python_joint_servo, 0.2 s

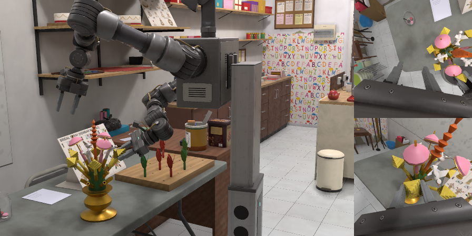R joints 54 -17 -112 95 -21 -98 90, 379 198 291, 82 27 -50, 52 -72 46, 37. L joints 125 39 -126 117 -71 0 -57, 534 342 498, 29 17 -94, -57 -76 -31, 51. Torso joints 934. Base. Camera -434 1707 769, 34 -92 -19, -94 -34 -2
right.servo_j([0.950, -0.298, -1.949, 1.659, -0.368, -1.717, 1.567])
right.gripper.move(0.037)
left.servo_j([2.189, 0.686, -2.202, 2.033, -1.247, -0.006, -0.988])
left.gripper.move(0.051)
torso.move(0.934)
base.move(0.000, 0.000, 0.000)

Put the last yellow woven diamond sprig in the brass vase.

right.servo_j([0.957, -0.297, -1.958, 1.646, -0.365, -1.700, 1.575])
right.gripper.move(0.000)
left.servo_j([2.189, 0.687, -2.203, 2.034, -1.246, -0.007, -0.989])
